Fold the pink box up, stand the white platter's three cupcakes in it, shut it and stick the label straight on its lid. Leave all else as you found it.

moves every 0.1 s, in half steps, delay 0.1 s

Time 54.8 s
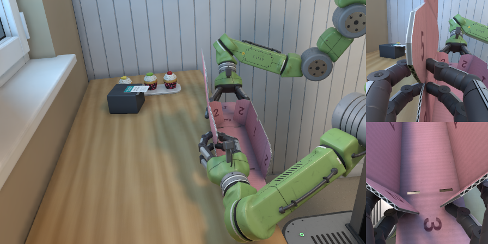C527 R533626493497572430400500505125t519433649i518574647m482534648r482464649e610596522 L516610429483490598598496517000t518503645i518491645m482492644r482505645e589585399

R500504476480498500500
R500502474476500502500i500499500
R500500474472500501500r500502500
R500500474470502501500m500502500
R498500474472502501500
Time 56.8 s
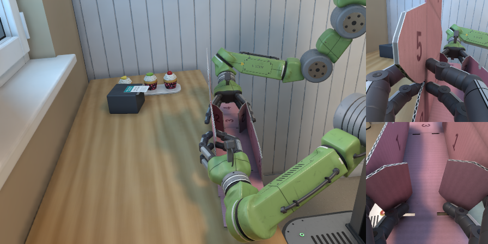C527 R532627484497554416400501504126t519431649i518573647m482531648r482465650e610597522 L516609428483490598599496517001t519505645i518488646m482489645r482506645e590585399

Lt500508500i500495499m500495499r500507500
Lt500515501i500487500m500486501r500516501
Lt500518501i500481501m500481501r500521501
Lt500519502i500480502m500479502r500522502
Lt500519501i500480501m500480501r500520501
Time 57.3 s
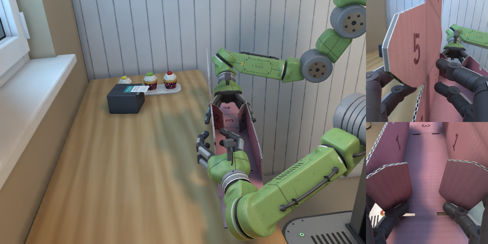C527 R532627484497555416400501504126t519431649i518573647m482531648r482465650e610597522 L516609429483490598599496517037t519524646i518471646m482472646r482525646e590585399

Lt500520501i500481501m500480501r500519501
Lt500520500i500481500m500480500r500519500
L500500500t500519500i500481500m500480500r500519500
Lt500517500i500481500m500481500r500519500
Lt500518500i500482500m500482500r500519500
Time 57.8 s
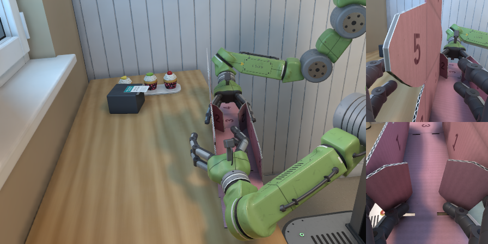C527 R532627484497555416400501504126t519431649i518573647m482531648r482465650e610597522 L516609429483490598599496517095t519554647i518443647m482443647r482553647e590585399

Lt500518499i500486500m500486500r500519499
Lt500512500i500490500m500491500r500511500
Lt500506500i500494499m500494499r500509499
Lt500503501m500497500r500504500
Lt500503500m500498500
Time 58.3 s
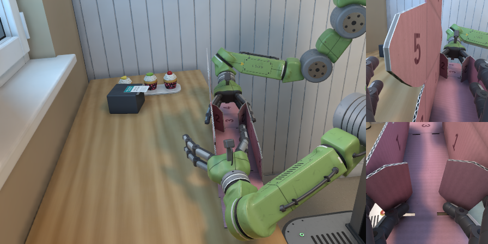C527 R532627484497555416400501504126t519431649i518573647m482531648r482465650e610597522 L516609429483490598599496517126t519571647i518427647m482428647r482572647e590585399

Lt500503499i500499500
Lt500501499
L500500496
L501500488498500500500
L503508468490500499500
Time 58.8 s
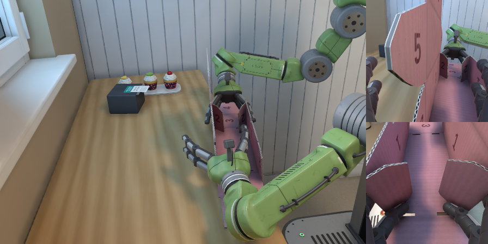C527 R532627484497555416400501504126t519431649i518573647m482531648r482465650e610597522 L516609428483490598599496517126t519574647i518426647m482426647r482574647e590585399

L507520446478500498500
L510530433470502497500
L513532429464502499500
L517534429462504498500
L520534434458506498500
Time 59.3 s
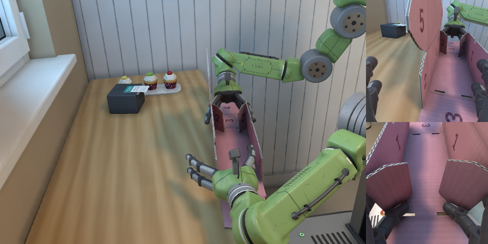C527 R532627484497555416400501504126t519431649i518573647m482531648r482465650e610597522 L518616413484513598599499517126t519574647i518426647m482426647r482574647e589582392

L533528453452514496500
L544520476444522495500
L543514508448524497500
Re500504500 L531508535456520498500e524506548
Re500506500 L517504554464514499500e521504550
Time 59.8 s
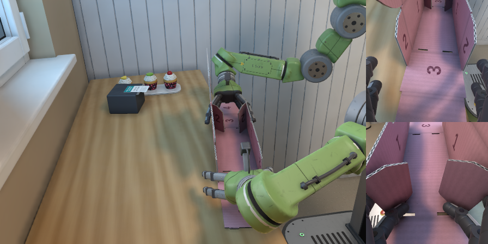C527 R532627484497555416400501504126t519431649i518573647m482531648r482465650e610597522 L528624406498553585600501502126t519574647i518426647m482426647r482574647e593582393

L507500557472508499500e520508548
L503502558476506500500e518514544
L501502556478506500500
L500500540486504501500
hold
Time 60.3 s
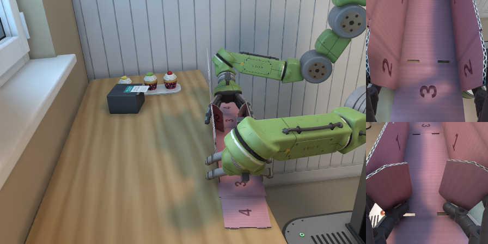C527 R532627484497555416400501504126t519431649i518573647m482531648r482465650e609598522 L529625420503572569600500495126t519574647i518426647m482426647r482574647e598584406

L502500502500500500500
hold
Lm500501499r500498499
Lm500504501r500495501
Lm500518505r500482505
Lm500518504r500482504
Lm500518504r500482504
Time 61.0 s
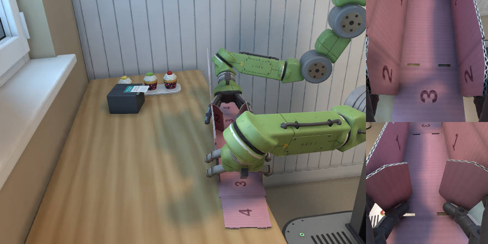C527 R532627484497555416400501504126t519431649i518573647m482531648r482465650e609598522 L529625421503573568600500495126t519574646i518426646m482431648r482568648e598585407

Lm500518502r500482502
Lm500518502r500482502
Lm500518501r500482501
Lm500518500r500482500
Lm500518500r500482500
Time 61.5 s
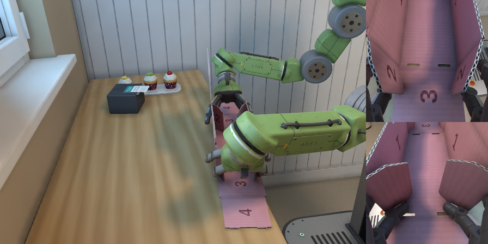C527 R532627484497555416400501504126t519431649i518573648m482531648r482465650e609598522 L529625421503573568600500495126t519574647i518426647m482452652r482550652e598585407

Lm500518499r500482499
hold
hold
hold
hold
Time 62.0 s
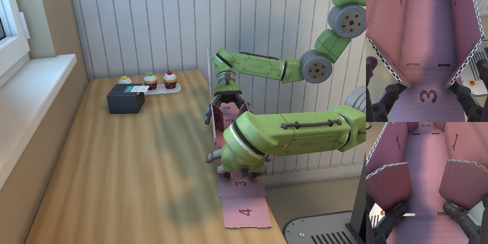C527 R532627484497555416400501504126t519431649i518573647m482531648r482465650e609598522 L529625421503573568600500495126t519574647i518426647m482465652r482540651e598585407

Lm500501498r500495498
Lm500500498r500492498
hold
Lm500502499r500493499
Lm500503499r500494499
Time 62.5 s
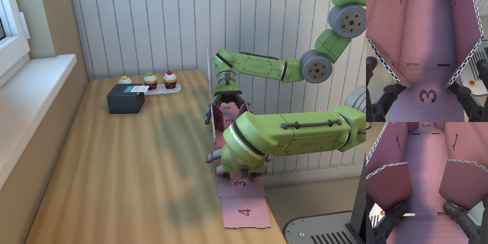C527 R532627484497555416400501504126t519431649i518573647m482531648r482465650e609598522 L529625421503573568600500495126t519574647i518426647m482463650r482539650e598585407

hold
Lm500503498
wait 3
L503504508
L505508514502500500500
L506510519506500499500
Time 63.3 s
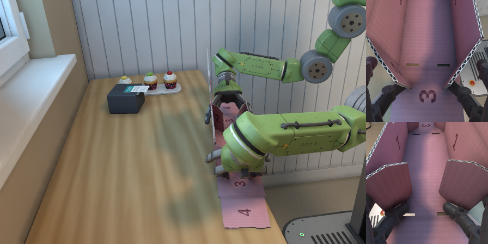C527 R532627484497555416400501504126t519431649i518573647m482531648r482465650e610598522 L530625421503573568600500495126t519574647i518426647m482464648r482538649e599585407

L506512525508500499500
L503510528512500499500r500496500
L501506530518500500500m500501500
L501504530526498498500r500493500
L501504532530498499500m500499500
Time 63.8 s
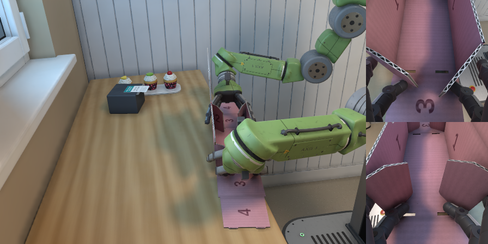C527 R532627484497555416400501504126t519431649i518573647m482531648r482466650e609598522 L530626424504568573600500494126t519574647i518426647m482465648r482541649e599586407

L501502532530498499500m500501500
L501502534528498499500
L501502536524496498500
L500500538520494498500
L501502534510494499500
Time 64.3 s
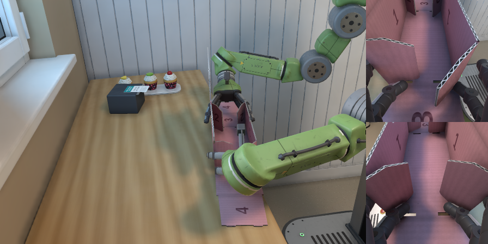C527 R532627486497556417400501504126t519431649i518573647m482532648r482467649e609598523 L531627428507552585600500492126t519574647i518426647m482465648r482547647e597585405

L501506528498492500500
L500508524490492501500
R508512483 L502512522490492501500
R509502487490502499500 L502512520496492500500
R510490497482502500500
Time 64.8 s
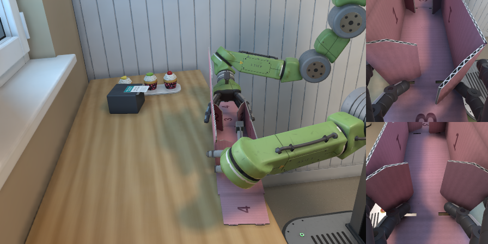C527 R532627487498556417400501503126t519432649i518573647m482532648r482467649e609598523 L530627430507557582600500491126t519574647i518426647m482467647r482550647e597586406

R510474519480502502500
R508466543484502503500
R508462565488502501500
R507464571492500501500m500499500r500497500
R504476549r500499500
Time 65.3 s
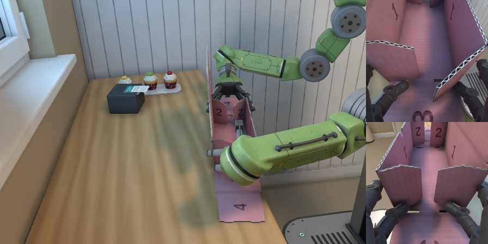C527 R534620494495544410400501505121t519433649i518571648m482534649r482464650e609597524 L530627431507556582600500492126t519574647i518426647m482465648r482547648e598586407

R500492520 Lm500502500
Rr500499500
hold
hold
hold
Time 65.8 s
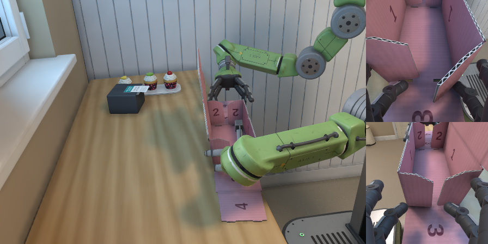C527 R534617500496542409400500505117t519433649i518567650m482532648r482463650e607596526 L530627431505556583600499494126t519574647i518423645m482465648r482546648e598587407

R494518497496500498500
R486538495492498497500
R484544495492498497500
R488538497494500497500
R496530500
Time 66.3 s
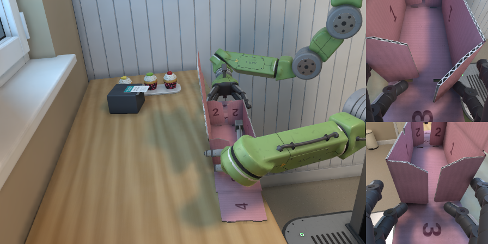C527 R532624499497538407400502504117t519433649i518567650m482532648r482463650e605596527 L530627431505556583600499494126t519574647i518423645m482465648r482546648e598587407

R500524500
R500512500 L504504502
L500498498498498502500
L496496496492498503500
R504508500 L495494493484498503500
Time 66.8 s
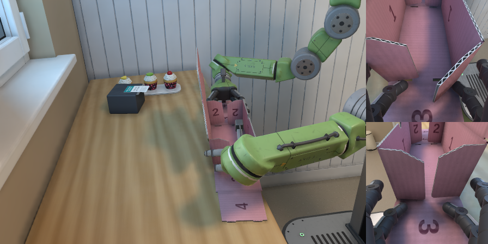C527 R531627499497537407400501504117t519433649i518567650m482529648r482462650e604597528 L530627431505558581600499495126t519574647i518422645m482465648r482544649e599586408

Rm500503501 L496496496480498502500m500500499r500490500
Rr500501500 L496498496478498502500i500505502m500499499r500492500
L497498494476500502500m500498499r501494500
L497498494478500502500m500497499r501496499
L498498498486500503500m500501499r501497499
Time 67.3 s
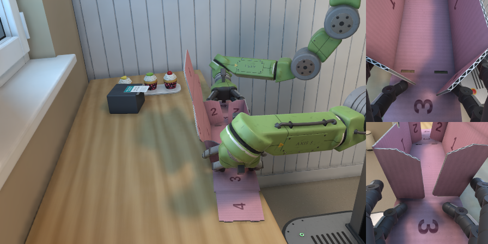C527 R531627499496537407400501504117t519433649i518567650m482530648r482463650e604597528 L529626429504572570600499495126t519574647i518423645m482465647r482540649e599586409

hold
L500500500500500500500
hold
hold
hold
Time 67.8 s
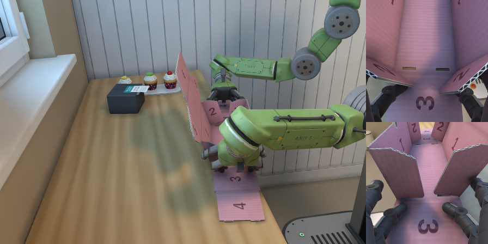C527 R531627499496537407400501504117t519433649i518567650m482530648r482463650e604597528 L528627428503574567600500496126t519574647i518423645m482465646r482540649e599586410

Li500505501m500508500r500491498
Lr500483498
Lm500509500
Lm500510500r500489499
Li501505502m500510501r501497500
L502498502i501505502m500509500r501500500
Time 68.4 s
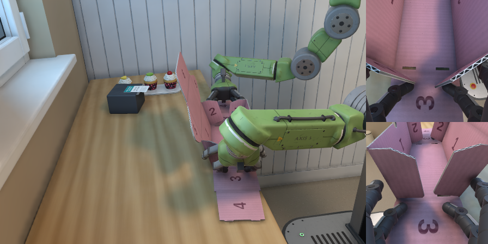C527 R531627499496537407400501504117t519433649i518567650m482530648r482463650e604597528 L528627428503574567600500496126t519574647i518424645m482475646r482530648e599586410

Li502505502m500505500r502501500
hold
hold
hold
Li500505502m500493500
Li500506501m500489500
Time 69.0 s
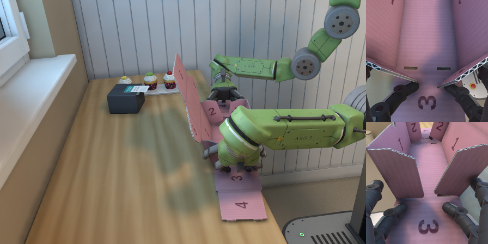C527 R531627499497537407400501504117t519433649i518567650m482530648r482463650e604597528 L528626428503574567600499496126t519574646i518424645m482481647r482533648e599586410

Lm500489500
Lm500488500
Li500504501m500489500r500497500
hold
hold
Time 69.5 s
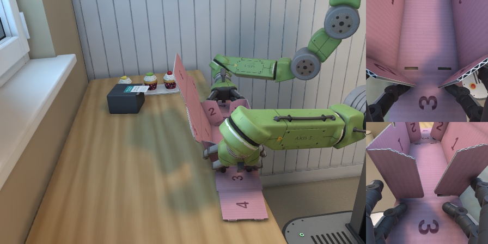C527 R531627499497537407400501504117t519433649i518567650m482530648r482463650e604597528 L528626428503574567600499496126t519574647i518426645m482465647r482534648e599586410

hold
hold
R504510498 L503500510504500502500
L504500520508498501500
L504500526518498500500
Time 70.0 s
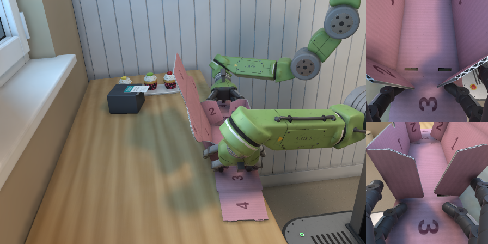C527 R531627499496537407400501504117t519433649i518567650m482529648r482463650e604597528 L528626429503573568600500496126t519574647i518425644m482462647r482533648e600586410

L501502528528500501500
L501504528536500501500
L501504530538500500500
R506512497m500501501 L501502532534500499500r500500501
L501502532526500500500r500499500
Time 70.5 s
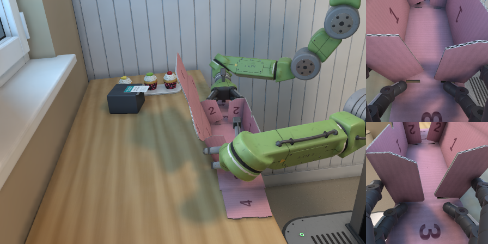C527 R531627500496537407400501505119t519433649i518569649m482531648r482463650e604597528 L529627435503554584600499497126t518576646i518426644m482464646r482532647e599587409

Ri500496501 L502504522510500503500i500503501m500495501
L501506512494502501500t500497501i500505502m500493501
L501508508486502501500
L501510506484502501500m500497500
L501510506488502501500m500494500
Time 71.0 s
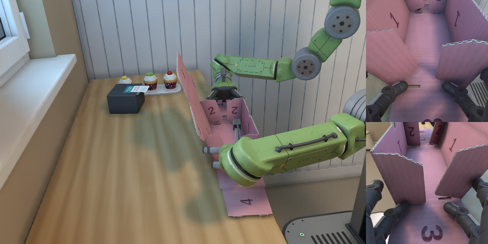C527 R531627500495537407400501506119t519433649i518568649m482532648r482464650e604597528 L529627437502552585600500498126t518576646i518424644m482465646r482531647e599588409

Lm500492501
Lm500489501
Rr500499500 Lm500488501
Ri500504499 Lm500487501
Ri500512495
Ri500517492
Ri500517492
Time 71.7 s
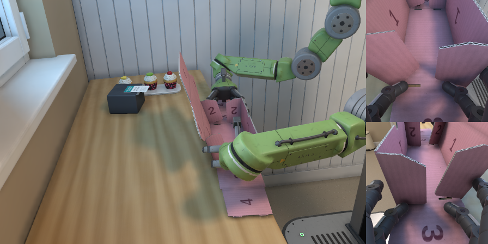C527 R531627500495537407400501506121t519433649i518570648m482532648r482464650e604597528 L529627437502555584600501497126t518575646i518424643m482465646r482530647e600588409

Ri500513493
Ri500505498
Ri500502499
Ri500501500
Lm500496501
Lm500495502
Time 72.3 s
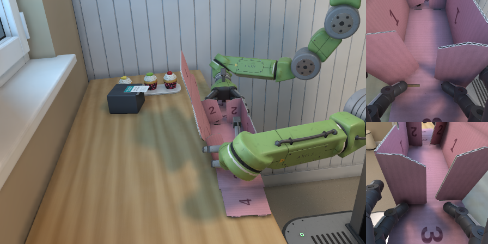C527 R531627500496537407400501504126t519434650i518589640m482531648r482464650e604597528 L529627437502555583600501497126t518574646i518424644m482465646r482530647e600588409

Lm500494502
Lm500493502
Lm500491501
Lm500489501
Li500509503m500497500
Li500513503m500495500
Lm500493500
Lt500498501i500509503m500491501
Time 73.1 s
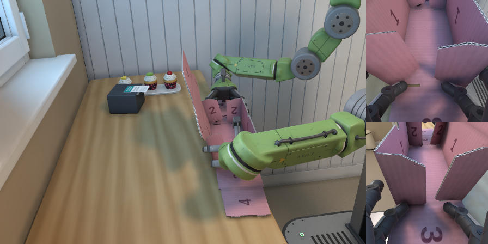C527 R531627500496537407400501504126t519434650i518589640m482531648r482464650e604597528 L528627437502555583600501497126t518574646i518426644m482465646r482530647e600588410

Li501505502m500489501r500502501
Lt500497501i501504502m500488501r500503501
Lt500498501i501505502m500487501r500504501
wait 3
R505512494 L502502502
R505514492 L502496502
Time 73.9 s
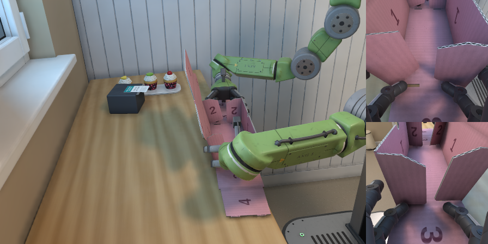C527 R531627500496537407400501504126t519434650i518589640m482531648r482464650e604597528 L529627437502555583600501497126t518574647i518428644m482464646r482529647e600588410

L501494508502500498500m500499500
L501496516506498499500
Ri500502498 L502500522508498499500i500506502
L504502526508498499500i500508503r500501501
L506502527508498501500m500497501e509512507
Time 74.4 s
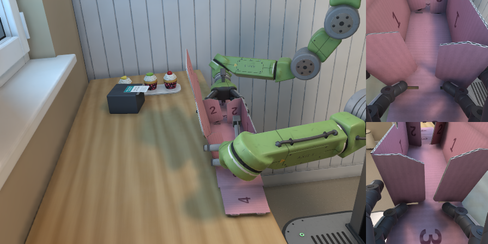C527 R531627499496537407400501504126t519434650i518589639m482529648r482463649e604597528 L529626438501553585600500498126t518574647i518428644m482464646r482531648e600588410

R507514495i500501499 L506502527508500501500i500509503m500494502e509512507
Ri500499501 L504506518502500500500e505508507
L503510512494502499500m500496501e503504506
L503512508488502499500m500495500e501502506
L503512506488502499500m500493499e501502506
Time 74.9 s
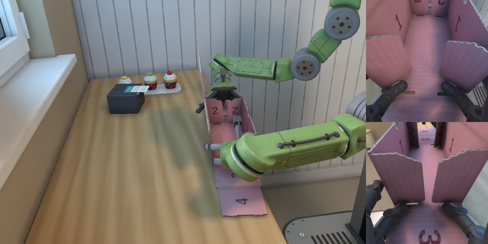C527 R531627499496538407400500504126t519434650i518590639m482529648r482463649e603597528 L529627440500552586600500500126t518573647i518430645m482464647r482529648e602590411

Lm500491499r500504501e502502504
Ri500502499 L504512504494502501500t500498501m500489499
Lm500488499r500505501
hold
hold
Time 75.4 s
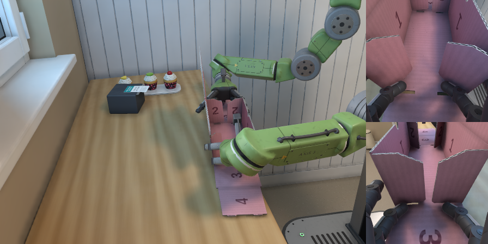C527 R531627499496537407400500504126t519434650i518592638m482530648r482464649e604597528 L529627440500555584600500501126t518574647i518430645m482462646r482528648e602590411

hold
R504504498
R504494504
R502478518502498498500
R499462536504498500500r500501500
R499452550508498501500i500501499
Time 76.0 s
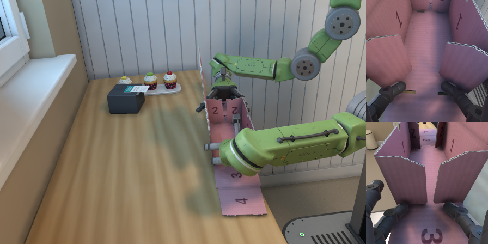C527 R531625501497538407400502504126t519434650i518592638m482531649r482463650e603597528 L529627440500555584600499501126t518574647i518430645m482463645r482529648e602590411

R499452552508498503500i500503498
R499470534
R499488512i500501499
Ri500501499
Ri500501499
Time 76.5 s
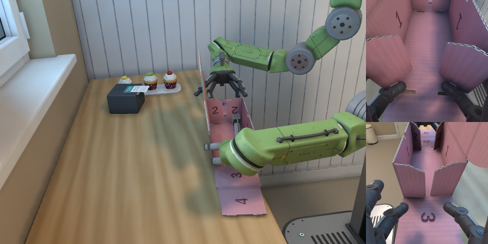C527 R531617510497542409400500503126t519434650i518594636m482531649r482464650e601593531 L529627440500555584600499501126t518574647i518430645m482462645r482529648e602590411

R502500504502498502500t499502497i500506494m500512498r500493497 L504512504498504502500
R506500525506490521500t499507497i500499498e497480508 L504512502502504502500e498504502
R508500547508482541500t499511497i500494502m500510498 L504512502506502501500
R510500561511478555500t500513499i500492504 L504512500510502501500
R512500569514474564500t500513500i500491506 L506512501512502501500m500500502
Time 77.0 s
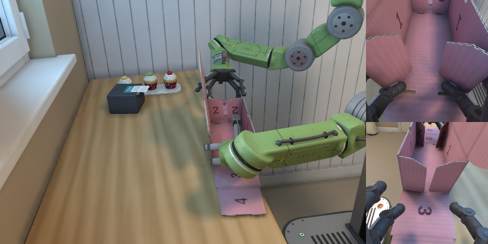C527 R532617517497545411402481494126t518442647i518592636m482542647r482458647e600586534 L529627440501552586600499500126t518573647i518431645m482462645r482529648e601589410

R513500576516472568500t500510500i500489507 L506512501514500501500i500507502m500501503
R513500578516470570500i500487508 L504512500516500501500m500504503
R513500580516470570500t500503500i500487507 L504510500514500501500i500507501m500502502
R513498580516470570500t500502500i500488505 Lm500499502
R513500580516470570500t500503500i500489502 Li501506501m500496501r500502501
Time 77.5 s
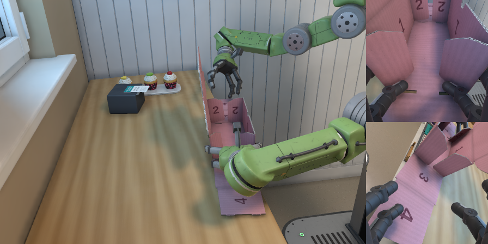C527 R534617535489552415430435470107t518454647i518578644m482543647r482457647e600577539 L528627439500541591600500500123t518573647i518434646m482465648r482531648e600589409

R515504580516470570500i500489501
R513526576512476561500t500497500i500488500e496498538
R510562567506486545500t500497500i500489500e492520543 Le502506502
R506592549497496528500t500498500i500489500
R504602524493502513500t500501500i500489500e489546533 Le502500502
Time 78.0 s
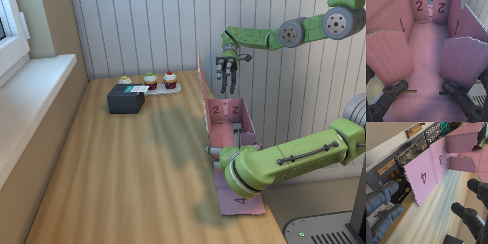C527 R537623554479551417481414452089t518454647i518560647m482543647r482457647e599575549 L529627439500541591600500500122t518573647i518435646m482465648r482531648e600590409

R502600502489504507500t500502500i500489500
R501598492489506505500t500502500i500489500
R501580490492506503500t500502500i500496500
R501544494i500496500
Rt500504500i500496500m500495500r500506500
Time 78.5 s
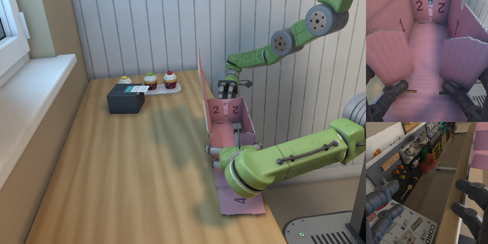C527 R537647557473540413488409461073t518456647i518545647m482543647r482457647e595585557 L529627440500541591600500500122t518573647i518435646m482465648r482531648e600590409

Rt500501500i500498500m500501500r500500499
Rm500501500r500499500
hold
hold
R498498500
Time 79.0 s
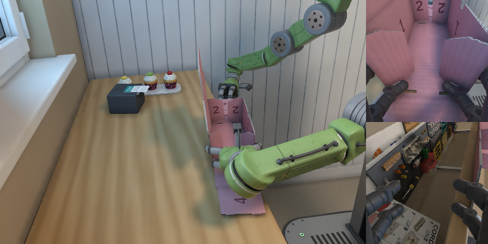C527 R537649556472541413488409461069t518458647i518543647m482543647r482457647e595585557 L529627440500541591600500500122t518573647i518435646m482465648r482531648e600590409

hold
hold
hold
R502498480e503496486 Le500492500
R502496462e511504471
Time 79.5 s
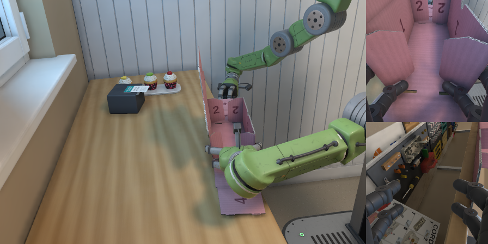C527 R537649556472541413487409461069t518458647i518543647m482543647r482457647e595585557 L529627440500541591600500500122t518573647i518435646m482465648r482531648e600590409

R501486464
R500474476502500498500
R500464482504498498500
R500460478508496497500i500503500
R498454476512494497500
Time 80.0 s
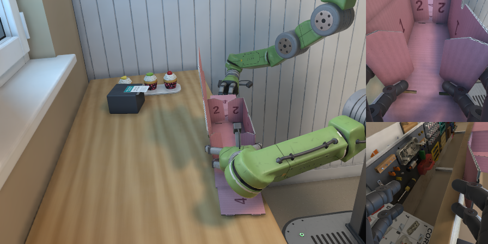C527 R537643550473542413487409460068t518458647i518542647m482543647r482457647e598585551 L529627440500541591600500500122t518573647i518435646m482465648r482531648e599588408

R498446482514492497500i500502500
R498442480514488497500
R496440478514486495500
R494440473512484497500
R495440469508484499500
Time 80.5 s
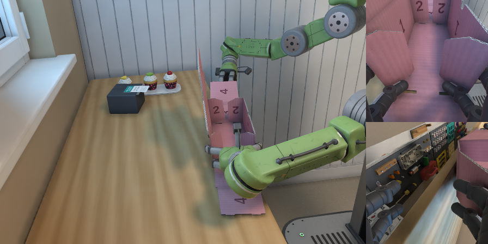C527 R536629545483554418488416447069t518458647i518543647m482543647r482457647e600581543 L529627440500540591600500500122t518573647i518435646m482465648r482531648e599588408

R494446461504482498500e487446489 Le502506502
R492452455502480498500
R493458449502480500500
R493462447502480500500 L506510503498500500500
R493466443500480500500 L506508505490500501500
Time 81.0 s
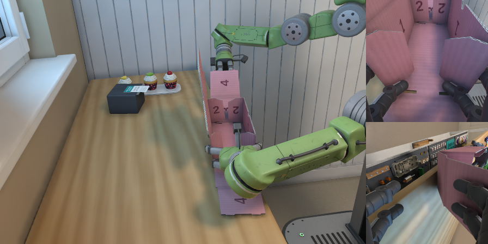C527 R535617533496558419497419442069t518458647i518543647m482543647r482457647e598570539 L529627440500540591600500500122t518573647i518435646m482465648r482531649e600588408

R491470441502482500500 L505508507482502500500
R492476439502484500500i500499500 L505508507478502500500m500497499
R492478437504484500500 L507510507476502502500m500494497
R494482437504486500500 L507510507474500502500m500493497
R496488439502488500500e498490480 L507510507476502502500m500493497e511506511
